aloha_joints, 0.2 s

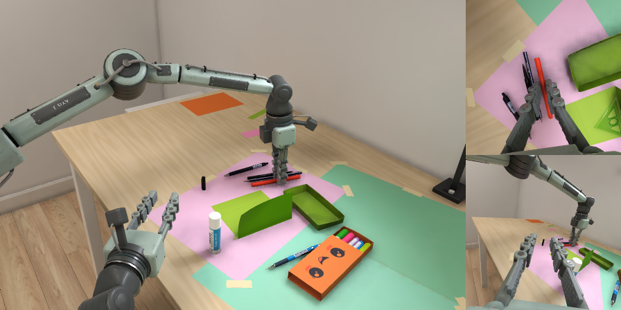R joints 74 15 -87 108 -143 5 -143, 413 299 135, 0 100 0, 100 0 0, 30. L joints -61 132 26 44 133 -73 7, 628 605 20, 8 4 -100, 44 -90 0, 12. Torso joints 207. Camera 631 -272 589, -13 85 -51, 99 15 1
[-1.056, 2.307, 0.446, 0.771, 2.327, -1.281, 0.119, 0.10, 1.287, 0.262, -1.522, 1.892, -2.488, 0.080, -2.496, 0.26, 0.207]

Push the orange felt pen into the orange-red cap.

[-1.056, 2.307, 0.447, 0.771, 2.327, -1.281, 0.119, 0.21, 1.288, 0.264, -1.523, 1.893, -2.486, 0.080, -2.494, 0.26, 0.207]
